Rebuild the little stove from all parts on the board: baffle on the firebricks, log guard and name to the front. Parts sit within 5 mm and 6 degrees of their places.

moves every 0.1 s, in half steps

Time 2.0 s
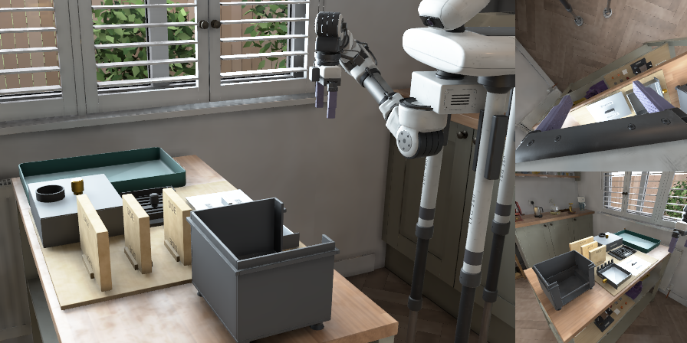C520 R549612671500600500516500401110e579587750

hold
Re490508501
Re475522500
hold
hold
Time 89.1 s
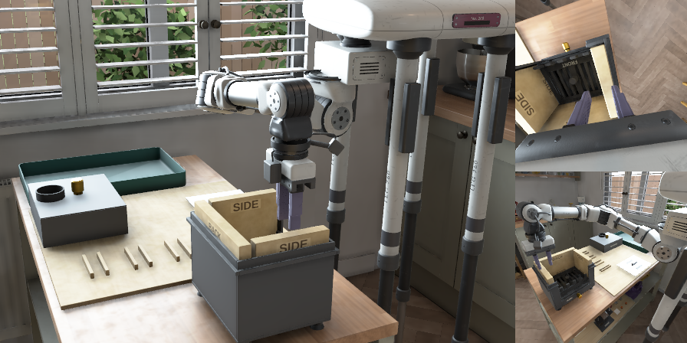C520 R517625520501600500538500407037e480583600

R470462605501530498500
R461474628501536496500
R459484635502538493500
R459494637502540493500
R459500637502540493500
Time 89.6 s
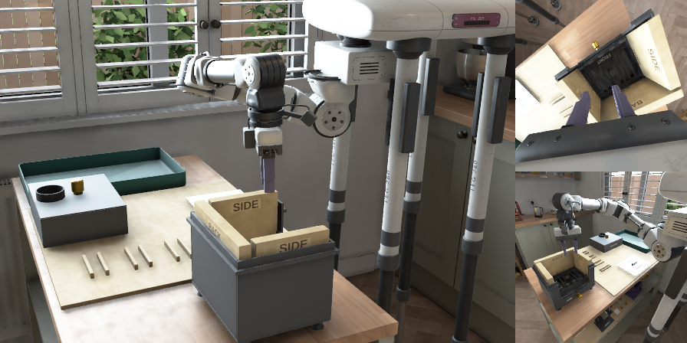C520 R507620552504600499507499400040e467579628

R459510637502540491500
R461516636502540491500
R463526636502542491500
R463532636500542492500
R463538634497540490500
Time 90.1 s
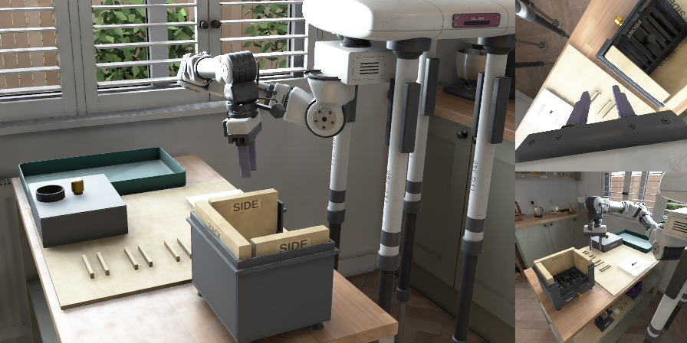C520 R498626586511599496471499404040e462585667

R464542631498540492500
R464548629498540492500
R463552628498540492500
R463556626498538492500
R465558625498538492500
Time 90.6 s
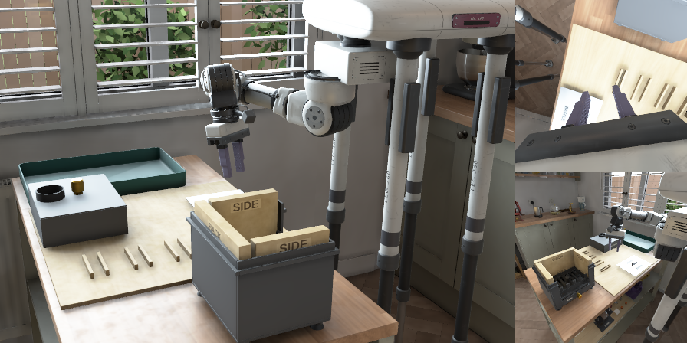C520 R489638618515598489441500419040e477601708

R466562623497538495500
R470564622497538495500
R474568623497538495500
R480570621497540497500
R489572617498540499500
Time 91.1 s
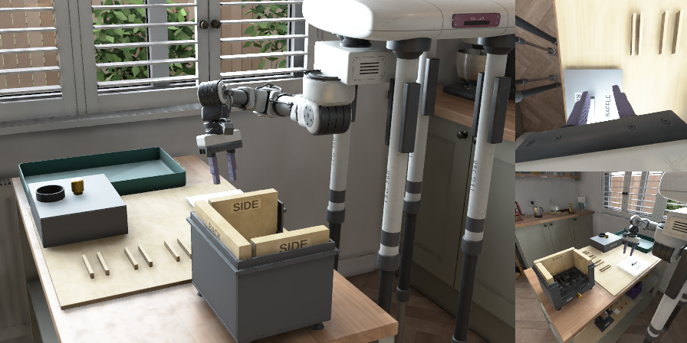C520 R483654645515597480419500441040e512620735

R495572607498536499500
R500566581499526498500
R501554551500518500500
R502532524
R500514508
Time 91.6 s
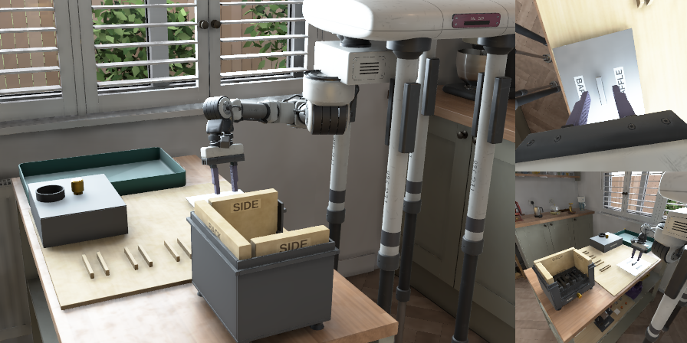C520 R482668663511596476409500459040e538630740

R501504502502500499500
hold
hold
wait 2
R500514500
R502530499
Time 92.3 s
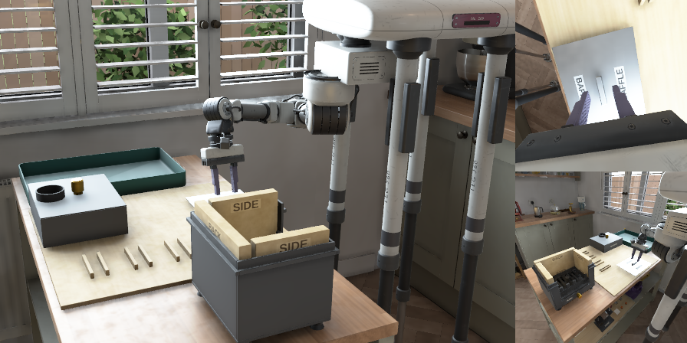C520 R482669663511597477409500459040e538630740

R502542499
R502542499
R500530500
R500516500
hold
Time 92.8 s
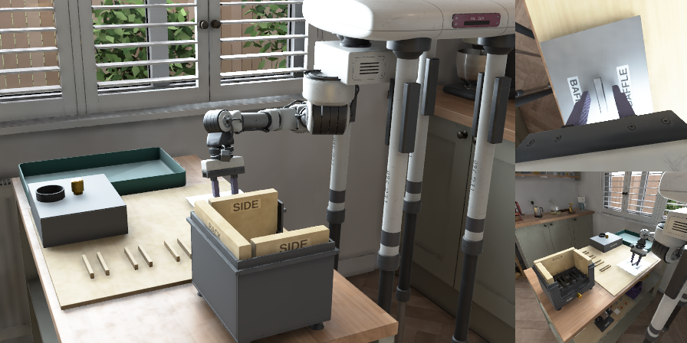C520 R483677663511597476409500459040e540634740

hold
hold
R500500500500500500460
hold
hold
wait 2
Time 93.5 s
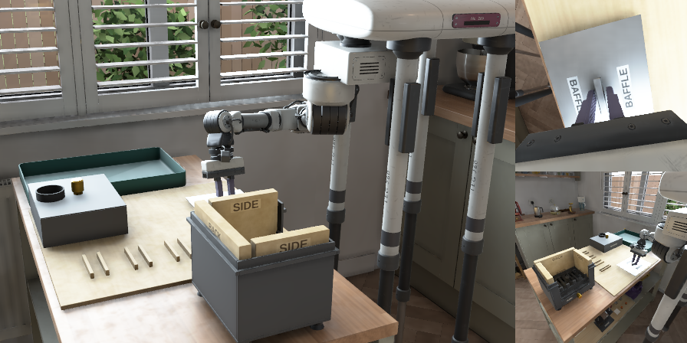C520 R483678663511597476409500459020e540634740

hold
hold
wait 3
R500484500
R498466494
R495434474
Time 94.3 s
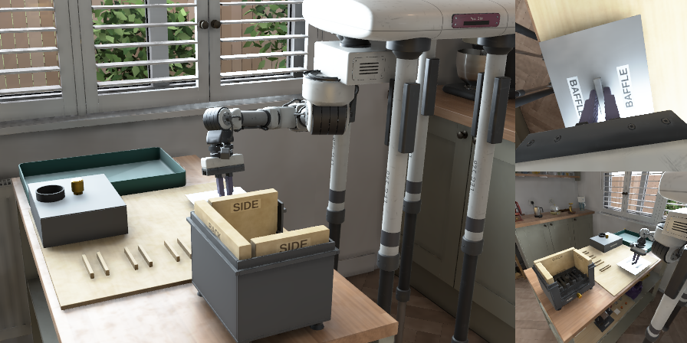C520 R482674662511597476409501460011e539633740

R489406451500498500500
R488394424
R492396407498496501500
R502400396
R511402394
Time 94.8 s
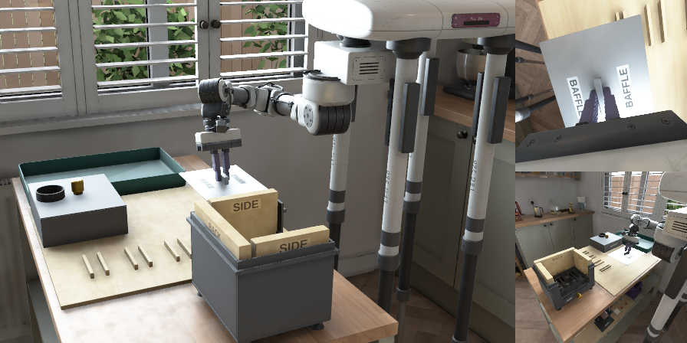C520 R481650641511597477409501458011e513619736

R519404392498498501500
R523408391
R527410390
R530414387
R531420382
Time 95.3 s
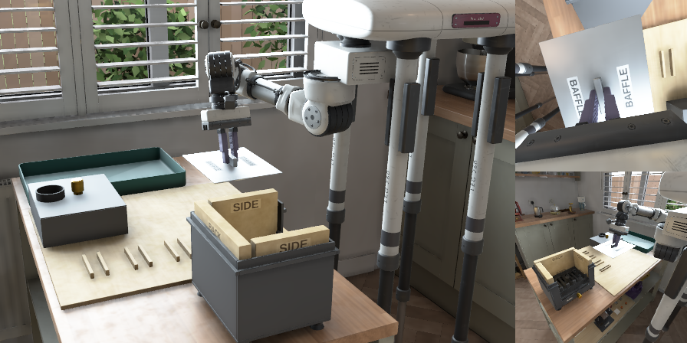C520 R488628614511597477410501457011e485598717

R532428378
R533438373
R534448371
R536462369
R535474367e460464349
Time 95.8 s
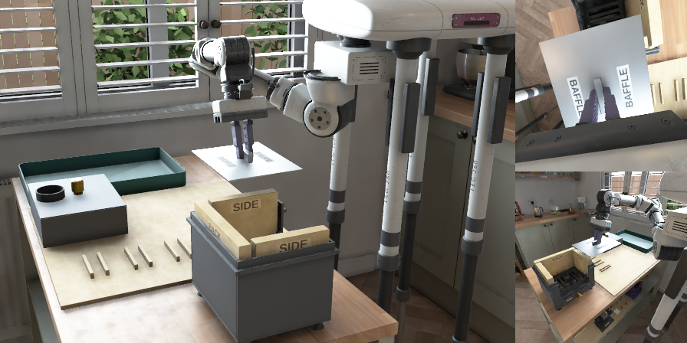C520 R496617585512597477410501457011e470578685

R537488364e463490344
R537500364498500501500e476494347
R536512369e484512353
R530518378e493522363
R522524403
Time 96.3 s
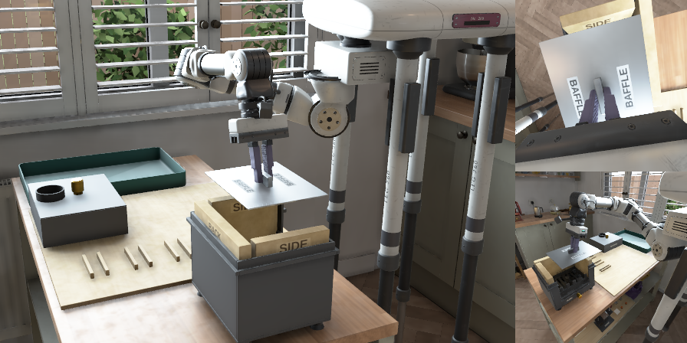C520 R507619549511597477410500457011e464578647

R511524433
R503514466
R498504486
hold
R496494501500502500500
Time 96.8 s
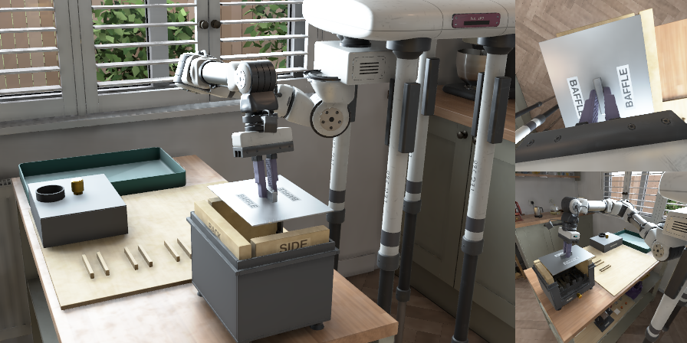C520 R508623543511597477410500457011e464580638

hold
R498494501
hold
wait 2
R492494494
R485498483
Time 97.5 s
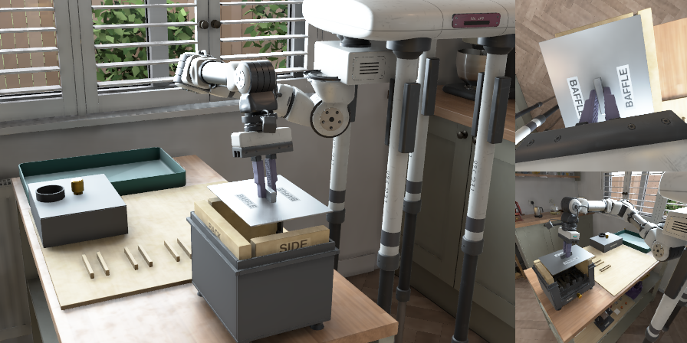C520 R508623542511597477409500458011e464580637

R481506476
R481514476498500501500
R488516485
R495516495
R501512502
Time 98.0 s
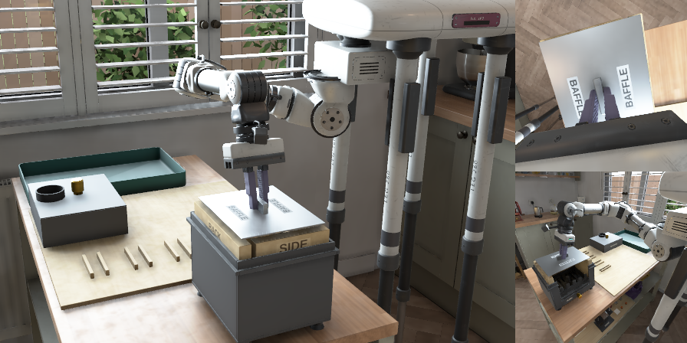C520 R504627537511597476409500458011e464582635

R501508502
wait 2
R500502500500500500514
hold
R500500500
R500498500
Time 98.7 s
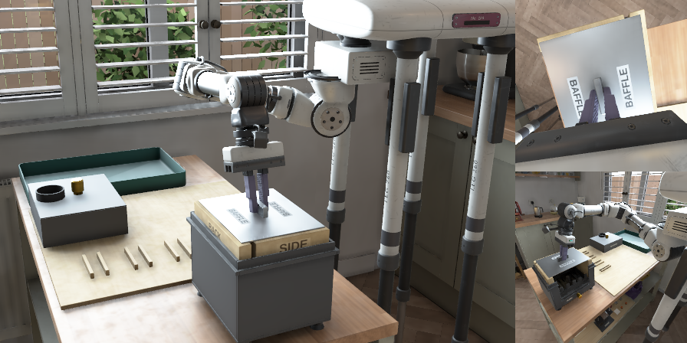C520 R504629538511597476409500458013e464583635

R500496500
R500496500
hold
hold
R500486500
R501472502
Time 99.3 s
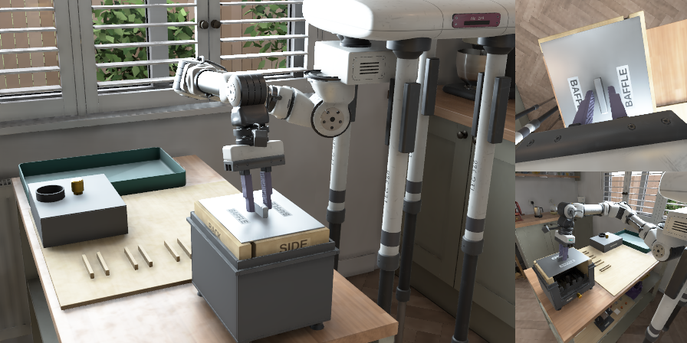C520 R504628537511597476409500458025e464582635

R497462505
R490464511500500500484
R480470520
R475478529
R460484544502500501500
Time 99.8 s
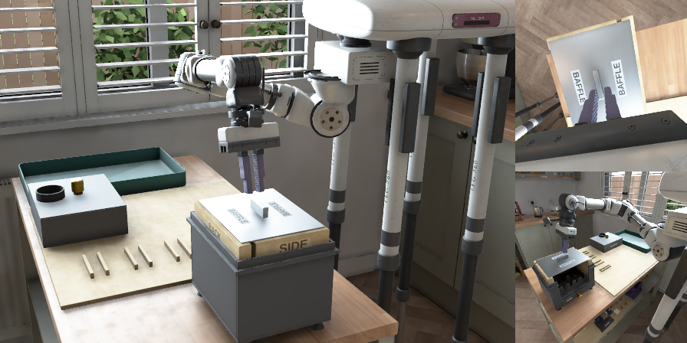C520 R501620540511597476409500458013e464579639

R444488556
R420496573505500503500
R403504586505500503500
R391512591507500502500
R389520587507500502500
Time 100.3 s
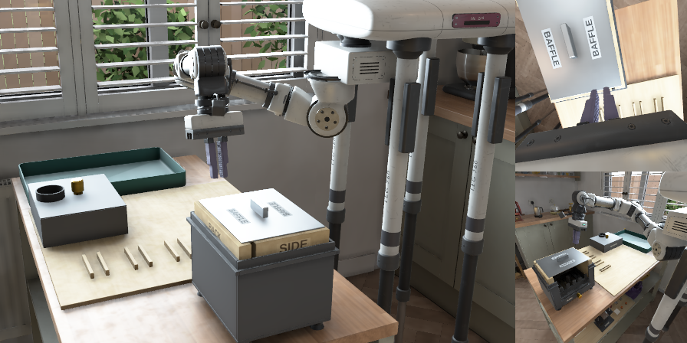C520 R480619560509597479409500458009e462582659

R386526586507500502500
R386528584507500504500
R386528586507500504500
R386526586509500504500
R386526586509500504500
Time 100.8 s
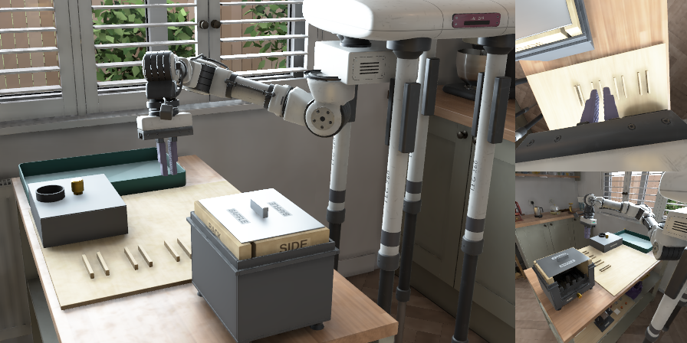C520 R452625581507599485410500457009e463589676

R386526586507500504500
R389526587507500504500
R389526589507500504500
R389526587507500504500
R387528588507500504500
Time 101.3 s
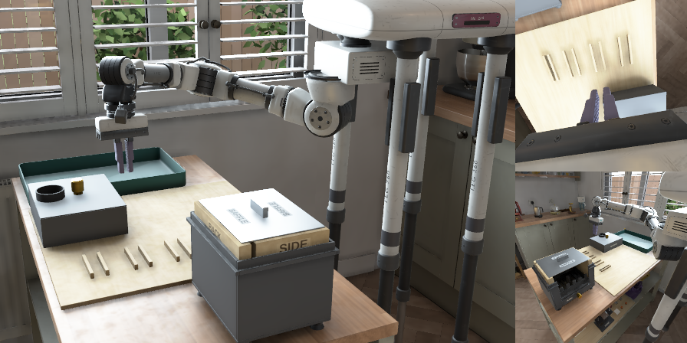C520 R426631601505599491410500457009e465592685

R388530585507500504500
R387530583507500504500
R387530581507500504500
R387532581508500506500
R390532578
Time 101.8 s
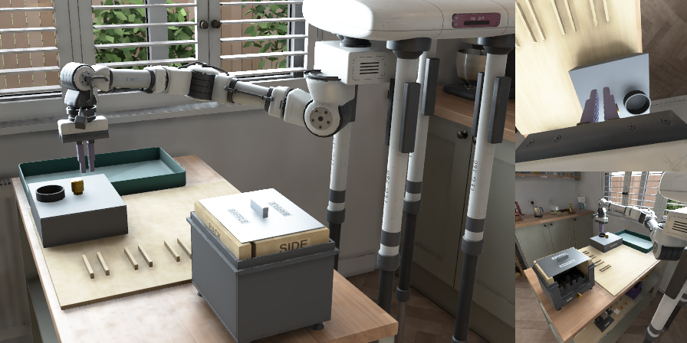C520 R395640625502600497410501457009e464595682

R398532574505500505500
R420530558
R444526539
R470516520
R487506505
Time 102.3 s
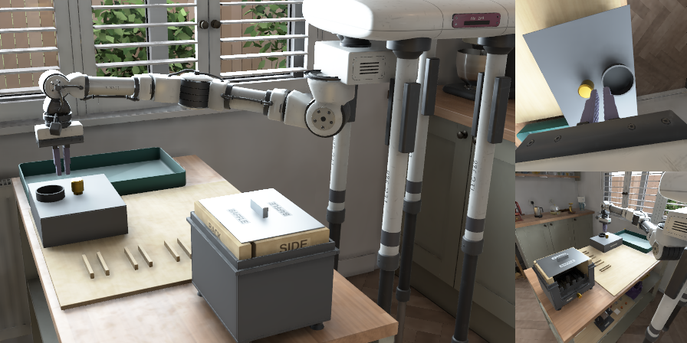C520 R377647638501600499410500457009e461598672

hold
hold
R499500498
hold
hold
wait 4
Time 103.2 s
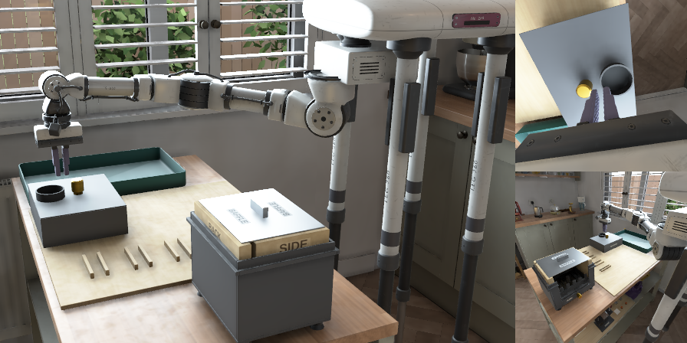C520 R377647638500600500410500457009e461598671

R499510498
R499522498
R499534498502500499500
R500538500
R502536499
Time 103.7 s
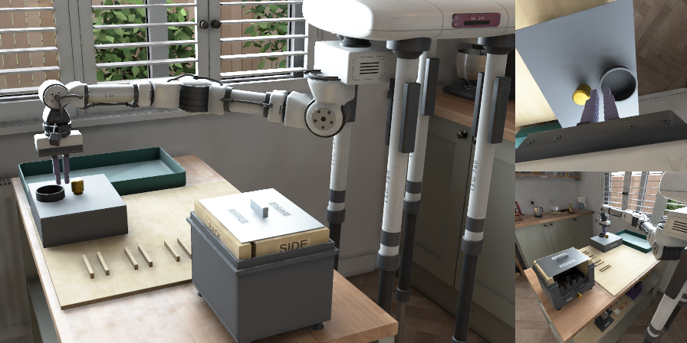C520 R377654638500600500410500457009e460601671

R501528502
R500516500
R500508500
hold
hold
hold
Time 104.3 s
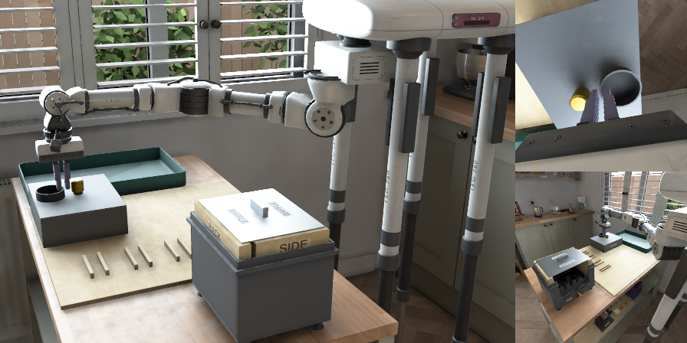C520 R377657638500600500410500457009e460603672

R500508500
R500516500
R500522500
R498520501
R498514501
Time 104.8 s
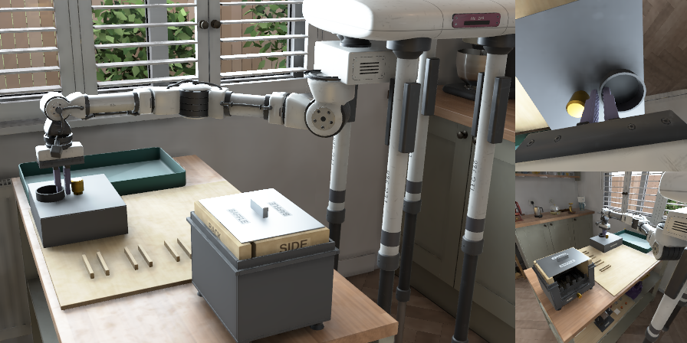C520 R377661638500600500410500457009e460605672

hold
R500502500
R500502500500500500490
R502502499
R502500499
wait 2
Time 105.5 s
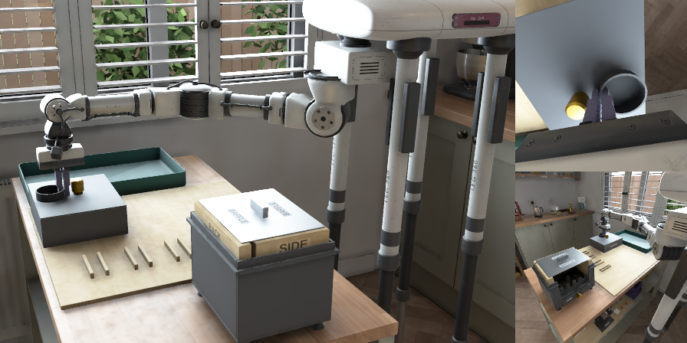C520 R377661638500600500410500457004e460605672

hold
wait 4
R501496502
R502490501499500502500
R505484503496500507500
R508474506493498514500
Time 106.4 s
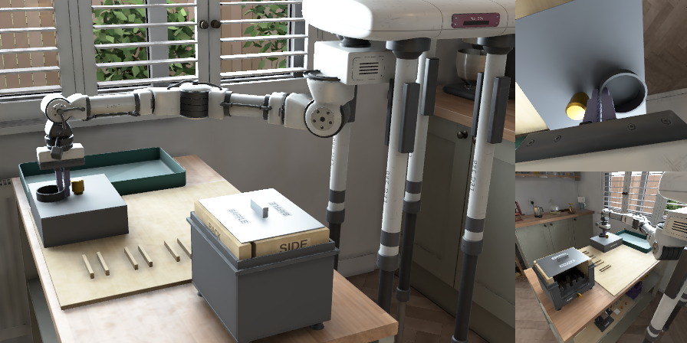C520 R377661638500600500409500459004e461605675

R513464509491498521500
R517458510488498526500
R522458513485498531500
R526452514484498533500e550504605
R531452517484500533500e558510603
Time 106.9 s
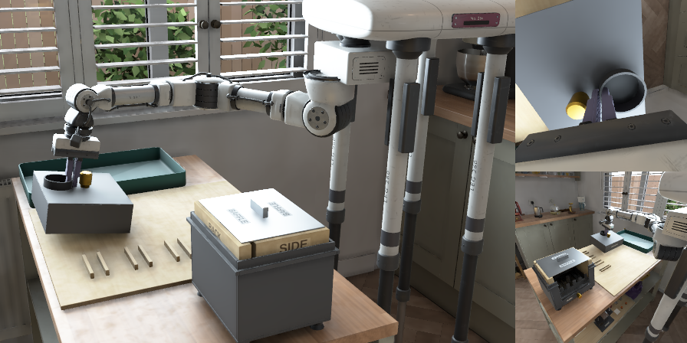C520 R382654640479597491412477459004e469604696

R536454518482500536500e560512596
R536460518482500536500e565516590
R536464518482498534500e565518580
R535468516485498531500e564516572
R533472514485500529500
